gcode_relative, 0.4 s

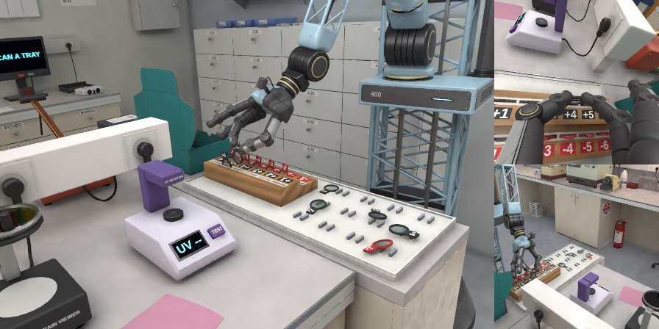R 715 -180 129, 71 -28 -65, -15 -96 25, 13, tips 0 -19 176, 30 99 175, 0 17 177, -30 94 176. Camera 1427 468 430, -70 -62 -35, -65 76 -5

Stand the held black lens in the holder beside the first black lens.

G91 G1 X0.4 Y1.7 Z-14.0 A0.0 B0.0 C0.0 S0.4
